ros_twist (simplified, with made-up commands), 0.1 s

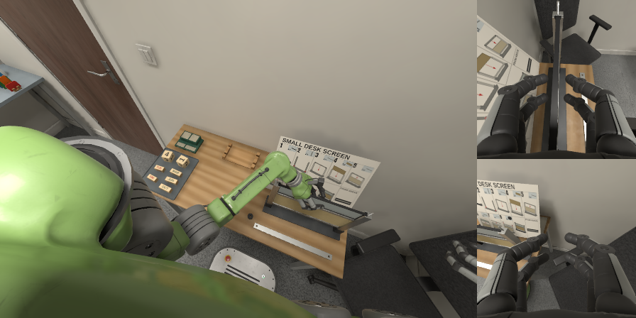R 387 -520 1102, 74 20 -64, 26 -97 -1, 25, tips 19 -21 146, 18 21 146, -18 20 147, -18 -21 146. L 429 -156 989, 5 -74 -67, -100 -5 -2, 26, tips 18 21 147, 18 -21 146, -18 -22 147, -18 21 147. Base. Camera 95 25 1659, 49 21 -85, 40 -92 0

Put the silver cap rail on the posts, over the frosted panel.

right_twist: {linear: {x: 0.000, y: 0.000, z: 0.000}, angular: {x: 0.00, y: 0.00, z: 0.00}}
right_gripper: {position: 0.026}
right_thumb: {thumb_x: 0.000, thumb_y: 0.000, thumb_z: 0.000}
right_index: {index_x: 0.000, index_y: 0.000, index_z: 0.000}
right_middle: {middle_x: 0.000, middle_y: 0.000, middle_z: 0.000}
right_ring: {ring_x: 0.000, ring_y: 0.000, ring_z: 0.000}
left_twist: {linear: {x: -0.004, y: 0.033, z: 0.111}, angular: {x: 0.00, y: 0.00, z: 0.00}}
left_gripper: {position: 0.026}
left_thumb: {thumb_x: 0.000, thumb_y: 0.000, thumb_z: 0.000}
left_index: {index_x: 0.000, index_y: 0.000, index_z: 0.000}
left_middle: {middle_x: 0.000, middle_y: 0.000, middle_z: 0.000}
left_ring: {ring_x: 0.000, ring_y: 0.000, ring_z: 0.000}
cmd_vel: {linear: {x: 0.000, y: 0.000}, angular: {z: 0.00}}
